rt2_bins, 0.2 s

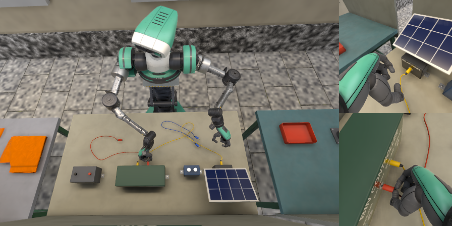R 638 -78 39, 47 36 -81, -1 -91 -41, 0, tips 18 41 107, 18 59 107, 6 44 74, -10 40 66, -21 39 59. L 568 372 162, 41 -23 -88, -50 -87 -1, 16, tips 17 -25 106, 17 -69 108, 6 -44 74, -10 -41 66, -22 -39 60. Base. Camera 860 96 1211, -44 -2 -90, 1 100 -3

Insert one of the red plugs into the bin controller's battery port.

0 128 128 128 128 128 128 254 128 126 127 128 127 127 128 128 128 128 128 128 128 128 128 128 128 128 128 128 128 212 128 128 128 128 128 128 128 128 128 128 128 128 128 128 128 128 128 128
